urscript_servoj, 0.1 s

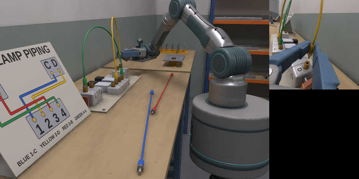R joints 43 53 84 82 98 43, 624 -226 139, 52 85 0, 85 -52 -1, 13. Torso joints 125. Base. Camera 21 1154 374, 33 -90 -28, -94 -35 0
servoj([0.7572, 0.9203, 1.4606, 1.4233, 1.7131, 0.7568])
rq_move(218)
set_torso([0.125])
set_base([0.000, 0.000, 0.0000])

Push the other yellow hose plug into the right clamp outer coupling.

servoj([0.7621, 0.9387, 1.4539, 1.4189, 1.7151, 0.7455])
rq_move(255)
